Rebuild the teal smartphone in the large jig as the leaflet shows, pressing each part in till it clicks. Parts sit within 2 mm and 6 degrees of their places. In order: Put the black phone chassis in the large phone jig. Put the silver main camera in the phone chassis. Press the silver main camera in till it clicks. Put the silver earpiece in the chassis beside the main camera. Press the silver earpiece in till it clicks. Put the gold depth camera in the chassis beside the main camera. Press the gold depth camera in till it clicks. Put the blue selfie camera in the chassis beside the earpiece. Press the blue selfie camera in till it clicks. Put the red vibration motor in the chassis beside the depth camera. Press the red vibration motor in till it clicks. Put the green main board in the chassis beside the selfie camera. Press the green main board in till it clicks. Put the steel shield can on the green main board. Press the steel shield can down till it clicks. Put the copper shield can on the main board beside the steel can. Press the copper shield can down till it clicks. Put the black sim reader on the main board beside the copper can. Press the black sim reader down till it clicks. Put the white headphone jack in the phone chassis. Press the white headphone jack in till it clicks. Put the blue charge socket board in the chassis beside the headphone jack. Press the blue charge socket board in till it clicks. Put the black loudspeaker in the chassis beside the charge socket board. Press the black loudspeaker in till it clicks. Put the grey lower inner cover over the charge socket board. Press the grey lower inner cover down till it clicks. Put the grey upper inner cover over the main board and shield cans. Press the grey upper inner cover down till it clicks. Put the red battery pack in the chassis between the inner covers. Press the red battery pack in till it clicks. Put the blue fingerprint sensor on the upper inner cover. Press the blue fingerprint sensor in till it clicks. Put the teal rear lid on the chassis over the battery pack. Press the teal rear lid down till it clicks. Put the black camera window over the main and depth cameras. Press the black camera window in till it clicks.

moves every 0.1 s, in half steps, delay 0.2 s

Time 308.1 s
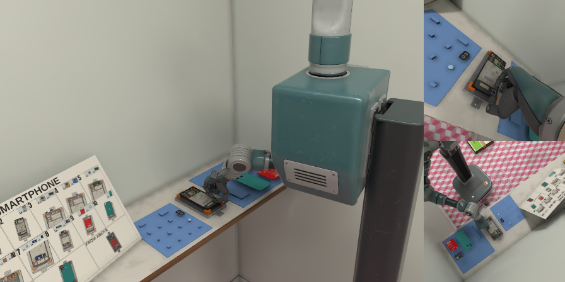C525 R496689538499600501430498572014t518527606i518567608m506544574r490540566l478539560e595643504

hold
hold
R502504498
R502510498
hold
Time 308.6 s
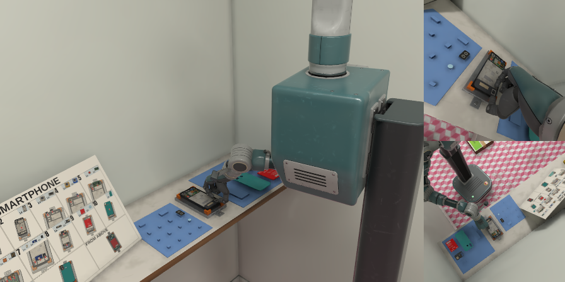C525 R496689538499600501430498572014t518527606i518567608m506544574r490540566l478539560e595643504

hold
hold
R501500496
hold
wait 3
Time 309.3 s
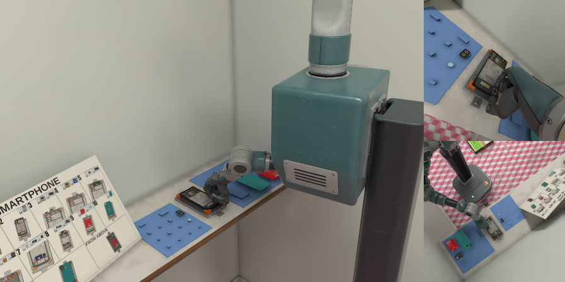C525 R496690538499600501430499572014t518527606i518567608m506544574r490540566l478539560e596643504

R501498496
R503498496
R503500494
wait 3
R498496500
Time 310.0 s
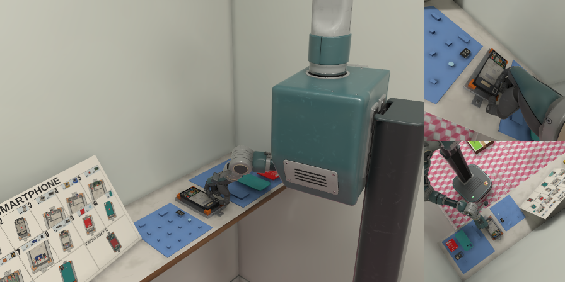C525 R496690537499600501430499572014t518527606i518567608m506544574r490540566l478539560e596643504

R498490500
R498486498
R489490490
R480496485
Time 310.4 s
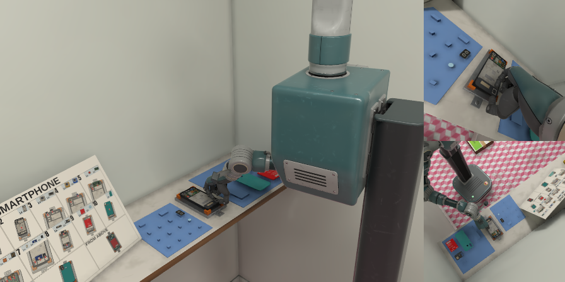C525 R496689537499600501430499572014t518527606i518567608m506544574r490540566l478539560e596643504

R477500480
R481500483
R487498490500500500500
hold
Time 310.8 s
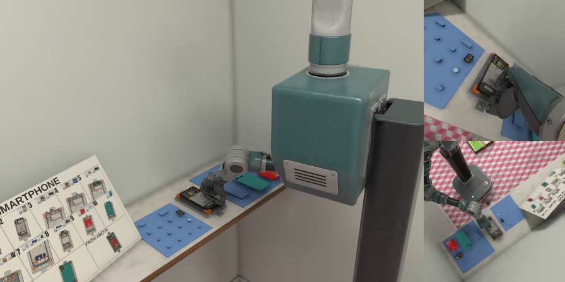C525 R492689535499600501430499572014t518527606i518567608m506544574r490540566l478539560e592645503

hold
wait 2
R491500509504500503500
R481500519507500507500
R479500519
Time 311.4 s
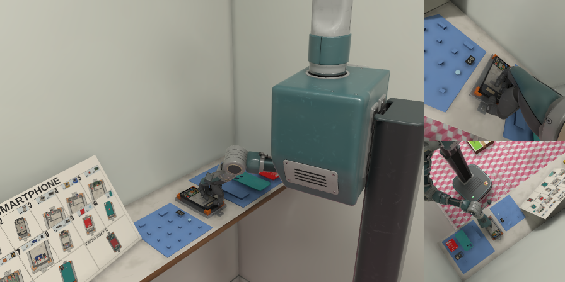C525 R491689534499600501430499572014t518527606i518567608m506544574r490540566l478539560e591645503

R488502510503500505500
R495506503
R500510498
R503514496502500500500
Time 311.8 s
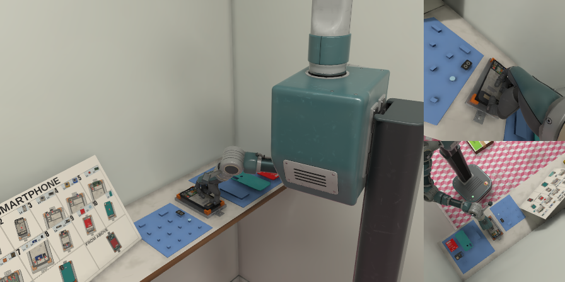C525 R488689538496600504430494571014t518527606i518567608m506544574r490540566l478539560e589645503

R505524495
R505528497
R502530498t500498503
R502530500t500497505
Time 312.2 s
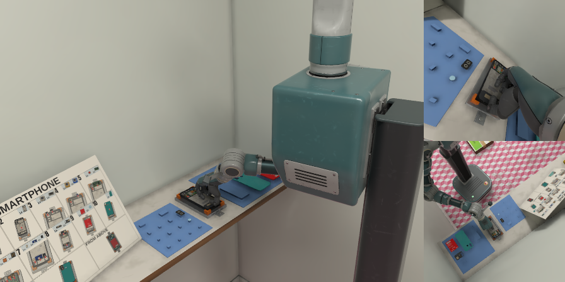C525 R488691538495600505430493571012t517528603i518567608m506544574r490540566l478539560e589646502

R502528500t500496506
Rt501495506
Rt501494507
hold
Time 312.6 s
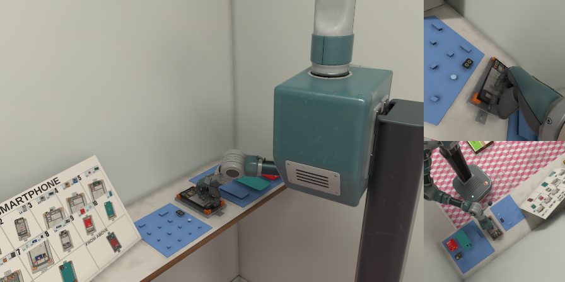C525 R488691538495600505430493571012t516529603i518567608m506544574r490540566l478539560e589646502

R502516498t501487507i499506500
R504498499t500484507i498508500
R511484508t500482506
R524478524t500485503
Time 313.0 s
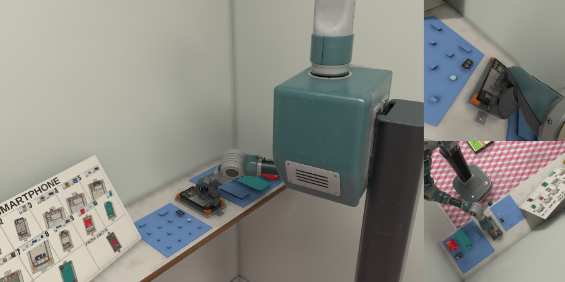C525 R487690538495600505430493571016t517526605i517571608m506544574r490540566l478539560e589646503

R539480549502502498500
R551486573500504498500t500503498e536468542
R559494587500506498500t499507497e539462545
R564498593500506498500t499507497
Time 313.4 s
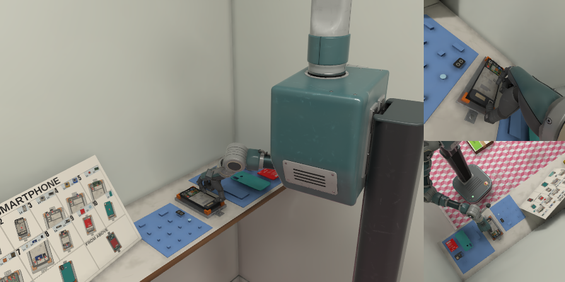C525 R493687545496600505431494572035t517510610i516575608m506544574r490540566l478539560e594642508

R562498591500506498500t500504498
R562500591499506496500
R562498591501506496500
R562498593500506498500
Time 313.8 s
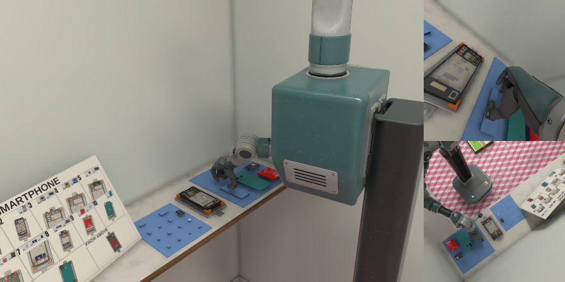C525 R505687564498600505434495575027t516518606i516575608m506544574r490540566l478539560e601634515

R562498593500506498500
R562498591501506496500
R562498591
R562500591501504496500
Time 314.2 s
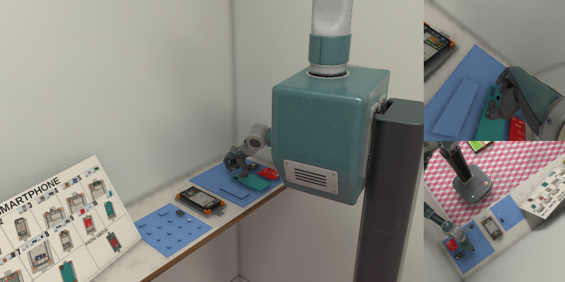C525 R518687583501600504437497577027t516518606i516575608m506544574r490540566l478539560e605627522

R557506584500506498500
R547514570500506498500
R535524548501504496500
R520526526501504496500
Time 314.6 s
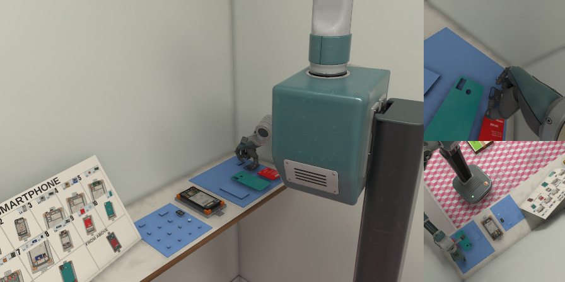C525 R530688601503600504439499579027t516518606i516575608m506544574r490540566l478539560e604622527

R507522505
hold
R501502496
hold
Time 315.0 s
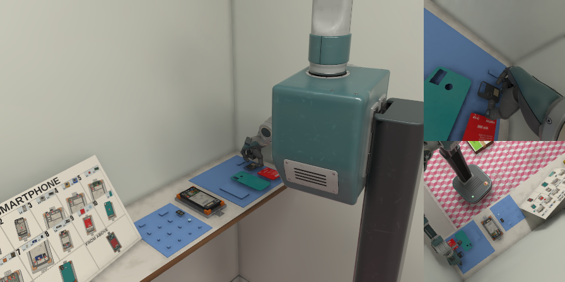C525 R533692606505600503441500581027t516518606i516575608m506544574r490540566l478539560e601623527

hold
hold
R500504498
R500512498
R501514496
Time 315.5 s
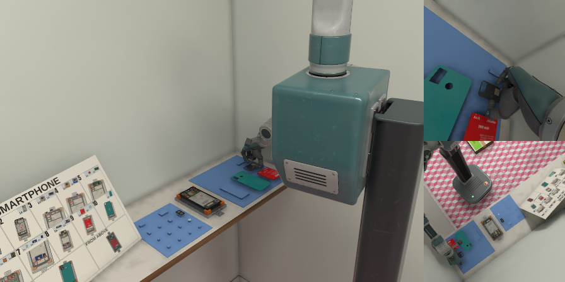C525 R533693606505600504441500581027t516518606i516575608m506544574r490540566l478539560e601623527

R501510496
hold
hold
hold
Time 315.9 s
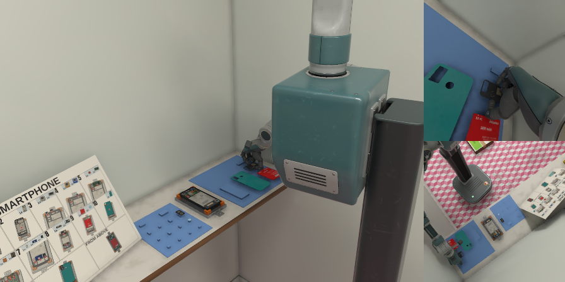C525 R533695606505600504441500581027t516518606i516575608m506544574r490540566l478539560e600624527

Rt501504500i501495499
hold
Rt500504500i501495500
Rt499500500i500499500
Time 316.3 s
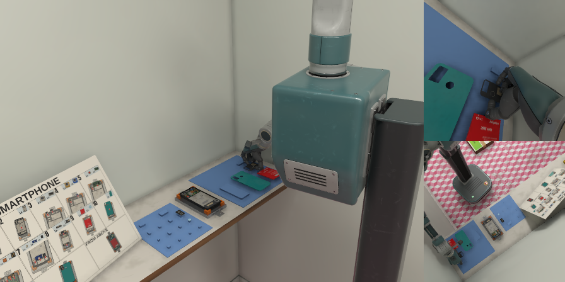C525 R533695606505600504441500581024t517519606i517573608m506544574r490540566l478539560e600624527

Rt499502499i500497499m500500498r500501498l501500498
Rt500503499m500500497r500500497
Rt501504499i501496499m500500497l501500497
Rm500500497r500500497
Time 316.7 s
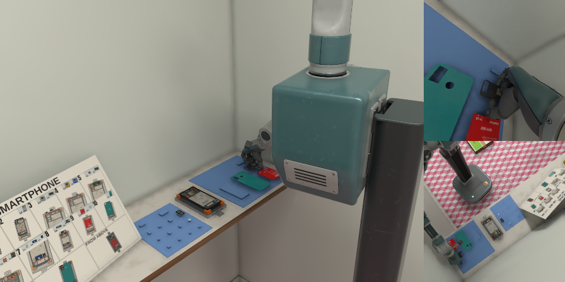C525 R533695606505600504441500581022t516520606i517572607m506544572r490540564l479539558e600624527

Rm500500497r500500497l500500497
Rt500502500m500500497r500500497
Rm500500497r500500497l500500498
Rm500500497l500501498
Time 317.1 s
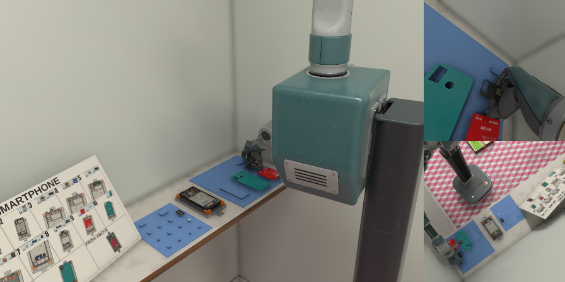C525 R533695606505600504441500581021t517521606i517571607m506544568r491540561l479539555e600624527

R501494496
R499484496m500501498r499501499
R491468491t500503499i500495499l500501499
R481454481
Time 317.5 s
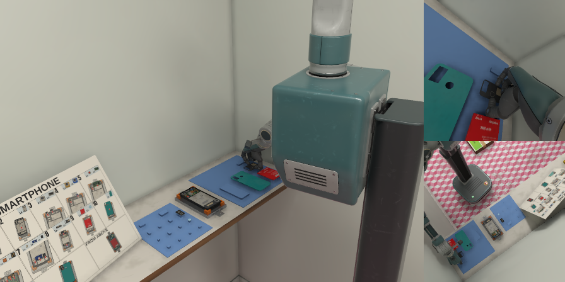C525 R533694606505600504441500581021t517522606i517571607m506544565r490540559l479540553e601624527

R458458461t500504499r500502499
R434470443
R418486430
R413494425500498500500
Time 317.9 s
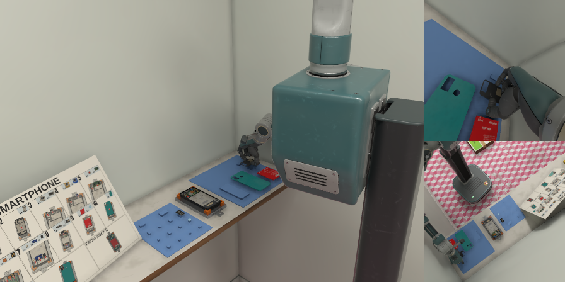C525 R526687600505600504441500581021t517522607i517570608m506545564r490542557l478541553e601624526

R415498425
R417498426
R417498426
R415498425500498500500
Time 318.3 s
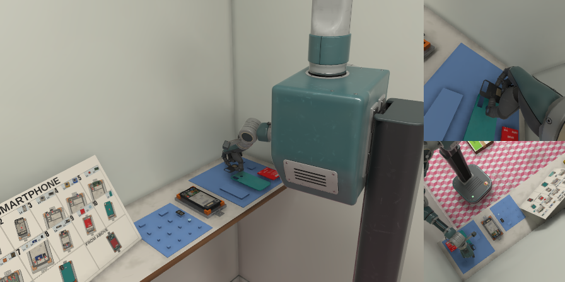C525 R509686586505600504440500580021t517522607i517570608m506545564r490542557l478541552e593631523

R415498425e444524485
R417498428
R417498428500498500500
R417498426
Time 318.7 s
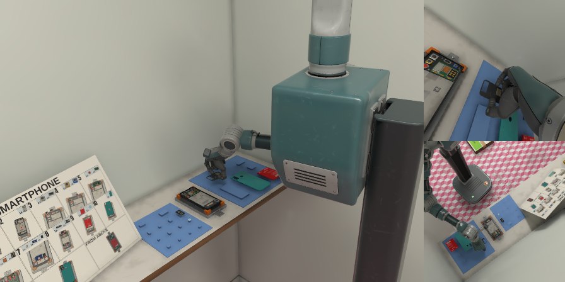C525 R492686572505600504440500580021t517522607i517571608m506545564r490542557l478541552e582636519

R426502433
R437504441
R454508458
R472514473500498500500
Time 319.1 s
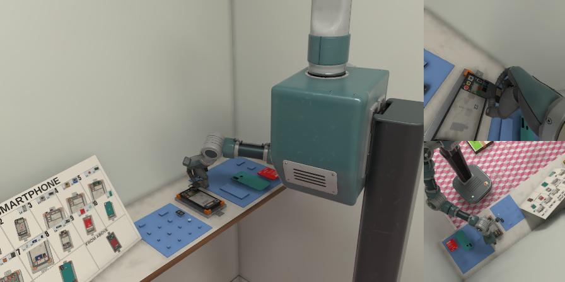C525 R476687559505600504439500580021t517522607i517571608m506545564r490542557l478541552e569640514

R488512486
hold
hold
hold
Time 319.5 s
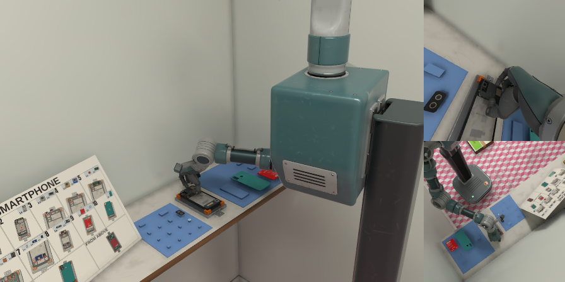C525 R472689555505600503439500579021t517522607i517571608m506545564r490542557l478541552e566641512

R500498498
hold
hold
R500502498
R500504498500500498500
R500504498
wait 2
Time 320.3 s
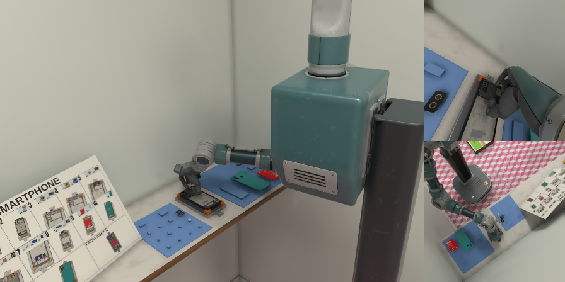C525 R472690556505600503439501579021t517522607i517571608m506545564r490542557l478541552e566641512

hold
Rt500503499i500496499m500499501
Rt500500499i500499499m500499504r500500502l501499502
Rt500497500i500503500m500500506r500498506l500499503
Ri500505500m500500506r500499504l500498506
Rt499497500i499505500m500500506
Rt500498500m500499504r500500502l501500504
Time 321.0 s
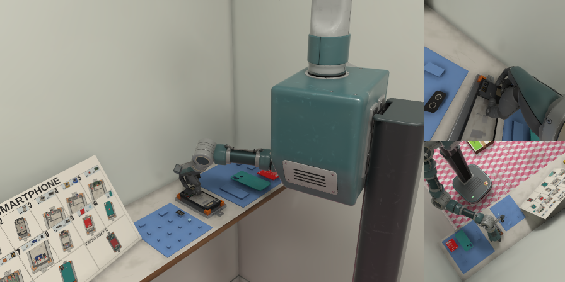C525 R472690556506600503439501579022t517521606i517572607m506544569r490541561l478540555e566641512

Rt500498500l501500502
Rr500500502
R500494498r500500502
R500488498
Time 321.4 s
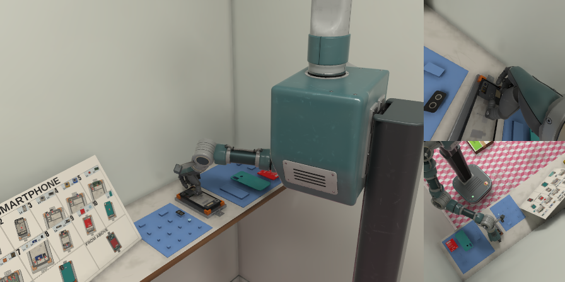C525 R472690556506600503439501579027t516518607i516576607m506543574r490541564l479539560e566641512

R500486498
Rt500501499r500499501
hold
Rt501501500
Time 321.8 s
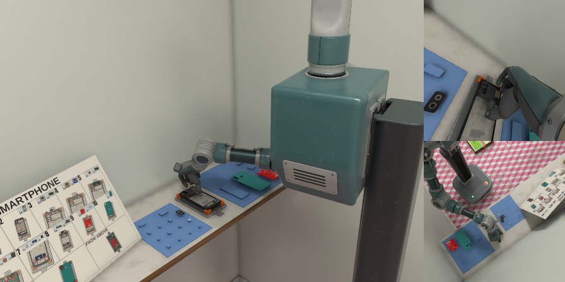C525 R472688556505600503439501579027t516517607i516576607m506543574r490541565l479539560e566641512

Rt500501500
hold
hold
hold
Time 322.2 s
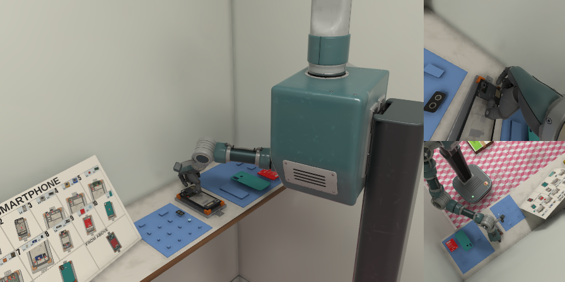C525 R472688556506600503439501579026t517519606i516576607m506543574r490540566l479539560e566641512

R498500498504500499500
R498502500507500495500t500499500
R498504500509498495500
R498504500509498495500
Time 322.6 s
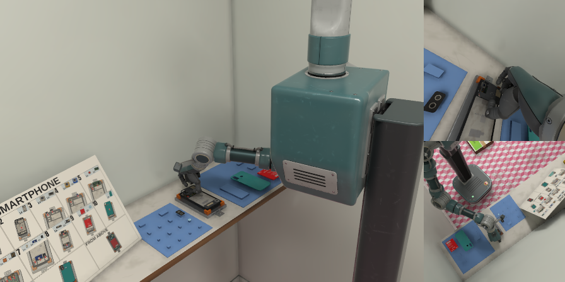C525 R472688556506600505439500579026t517519606i516576607m506543574r490540566l479539560e565641512

R500508498507498497500
R500508498
hold
hold
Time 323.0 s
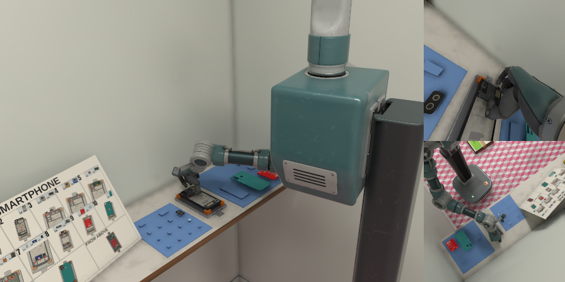C525 R472690557509599510438498578026t517518606i516576607m506543574r490540566l479539560e564641511

hold
Rt500501500
hold
hold
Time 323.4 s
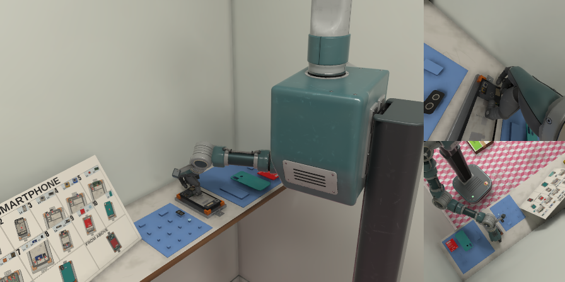C525 R472690557509599510438498578026t517518606i516576607m506543574r490540566l479539560e564641511

hold
hold
R501500496500506500500t499497501i500502500
R501500496500510500500
R501498496500512500500t499497501
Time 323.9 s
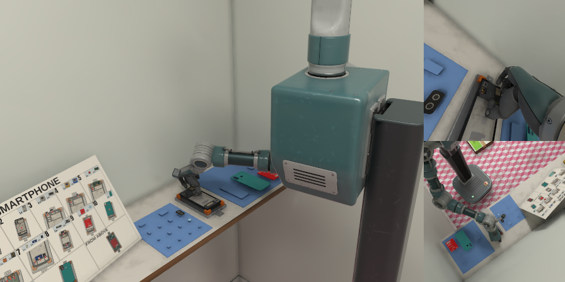C525 R472690557509599510438498578026t516519606i516576607m506543574r490540566l479539560e564641511

R500498498502512500500t500499500
R503498496500512500500
R503500496500512498500
hold
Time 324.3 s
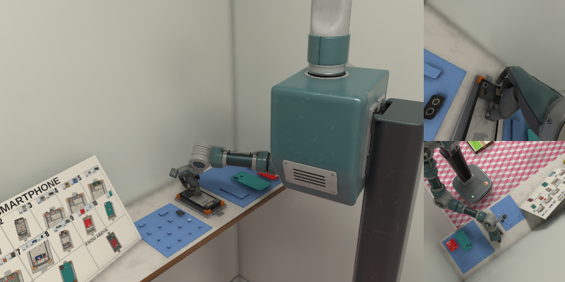C525 R472690556510599509445498583030t516516607i516578607m506543574r490540566l479539560e562642509

hold
R500498498
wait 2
R501488496501494506500
R501480492500486512500
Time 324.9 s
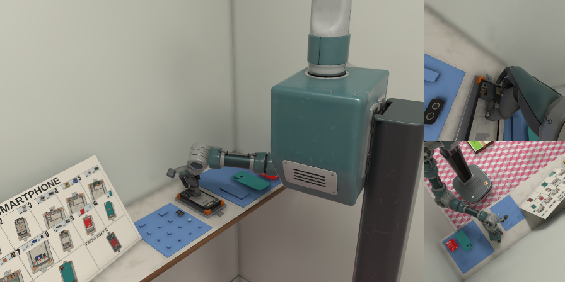C525 R472690556511599509448498586030t516516607i516578607m506543574r490540566l479539560e561642509

R497482479499478516500
R491492466497472518500
R490496464497474518500
R494498475497480516500
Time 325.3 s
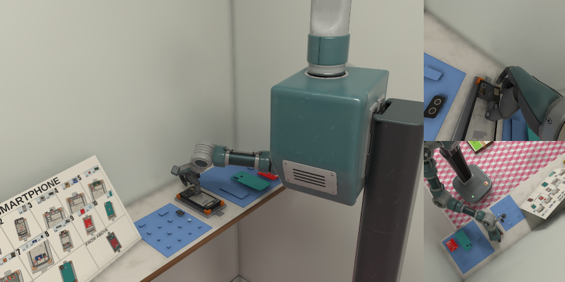C525 R472688554502600509440494579030t516516607i516578607m506543574r490540566l479539560e568643510

R496498485498488510500e521496509
hold
hold
hold
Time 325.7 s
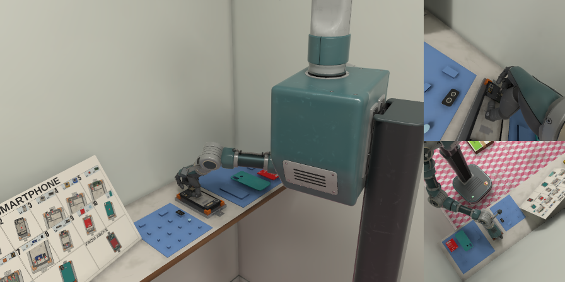C525 R470688550492599507431489571030t516516607i516578607m506543574r490540566l479539560e572643511

R500502498t500503499i500497500
R502504498t501508499i501492500
R502504498t501506500i500499500
R500502498t501506499i501494498m500500498r500501498l500500498
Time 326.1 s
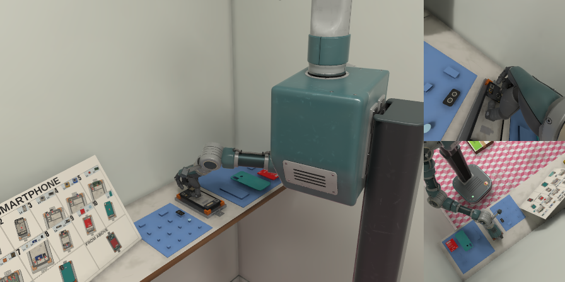C525 R470688550492599507431489571025t516519606i516574607m506543574r490540566l479539560e572643511

Rt500501500i500496500m499500500r500501500l500500499
Rm500500501
Rt500500501i500498501m500500501r500500501l500500501
Rt500501500
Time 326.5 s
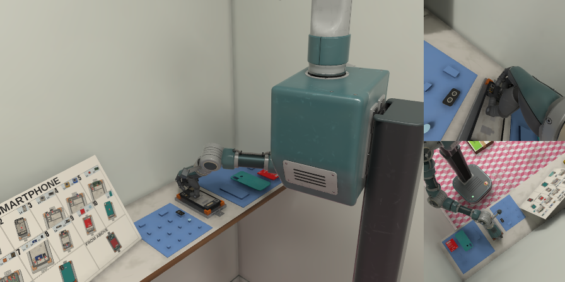C525 R470688550492599507431489571018t517523606i517569607m506543574r490541566l479539559e572643511

Rt501506498i501493498m500500498r500500499l500501499
R501502496t500502500i500499500m500501500r500499500l501500500
R503508496502500500500t501506498i501495498m500500499r500500499l500500499
R503510496t500499501i499503501m500500501r500500501l500500501
R500506498
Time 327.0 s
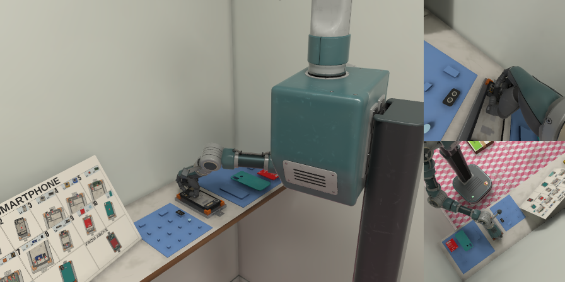C525 R470689550492599507431489571013t517527606i518565607m506544573r490540566l479539559e572643510

Rt500498501
hold
hold
R500498498
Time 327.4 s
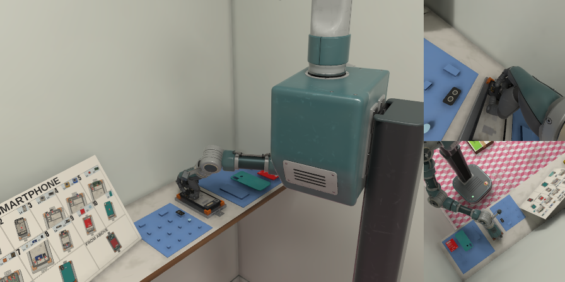C525 R470690550492599508431489571014t517527606i517568608m506543574r490541566l478539560e572643510

R498498500
hold
R498498500
R498498500
R496498501
hold
